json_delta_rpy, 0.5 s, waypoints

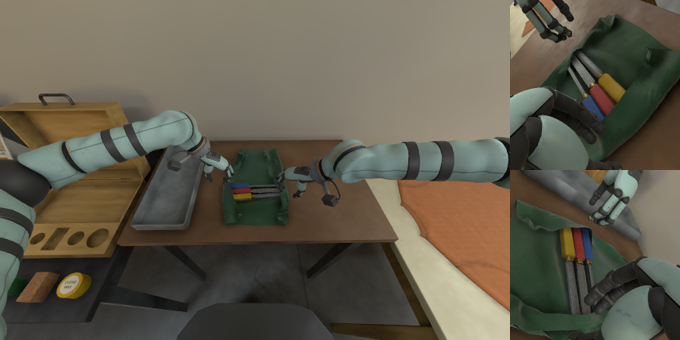R 452 -101 60, -1 7 -100, 56 82 5, 30, tips 13 18 104, 18 60 106, 3 61 105. L 499 117 56, -1 18 -98, -8 98 18, 30, tips 13 -18 105, 18 -61 105, 3 -61 105. Base. Head 0 39. Camera 165 0 480, 66 0 -75, 0 -100 0

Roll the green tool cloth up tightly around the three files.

{"right": {"position": {"x": -26.2, "y": -28.6, "z": -1.8}, "rotation": {"roll": -3.6, "pitch": -0.3, "yaw": 23.9}, "thumb": {"thumb_x": 0.1, "thumb_y": -0.1, "thumb_z": 0.0}, "index": {"index_x": 0.0, "index_y": 0.1, "index_z": 0.0}, "middle": {"middle_x": 0.0, "middle_y": 0.1, "middle_z": 0.0}}, "left": {"position": {"x": 0.0, "y": 0.0, "z": -0.1}, "rotation": {"roll": 0.0, "pitch": -0.1, "yaw": 0.0}, "thumb": {"thumb_x": 0.1, "thumb_y": 0.2, "thumb_z": 0.0}, "index": {"index_x": 0.0, "index_y": 0.5, "index_z": 0.0}, "middle": {"middle_x": 0.0, "middle_y": -0.1, "middle_z": 0.0}}, "base": {"forward": 0.2, "left": -0.1, "turn_left": 0.0}}
